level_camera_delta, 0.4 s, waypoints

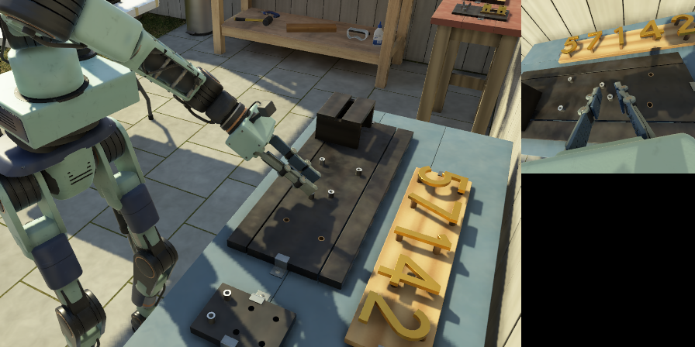R 97 577 755, 76 62 -20, -26 0 -97, 32. Base. Camera 633, 0 60 80, 100 0 0

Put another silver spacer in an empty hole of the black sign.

R428481384500528501500 B500500500
